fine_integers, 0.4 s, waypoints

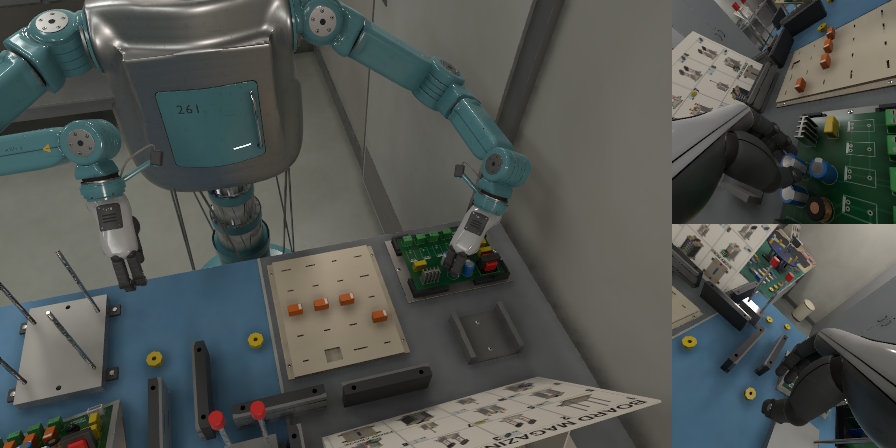R 445 -157 198, 0 0 -100, 100 0 0, 34, tips 15 23 124, 21 71 125, 4 71 125. L 464 442 53, 0 0 -100, -71 70 0, 14, tips 15 -33 125, 24 -62 126, 7 -63 125. Base. Camera 1000 47 892, -63 16 -76, 23 97 1
44480,-15746,19752,-22157,-22255,-21,3372,1528,2253,12447,2101,7125,12526,416,7125,12517,46428,44173,5329,12081,-28989,50,1408,1459,-3307,12487,2436,-6174,12631,653,-6256,12537,0,0,0

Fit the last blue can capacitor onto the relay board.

44471,-15729,19763,-22156,-22259,-21,3369,1590,2211,12453,2098,7120,12528,418,7134,12560,46428,44180,5129,12102,-29000,-9,2,1749,-4708,12086,2275,-5362,12401,647,-5667,12332,0,2,1
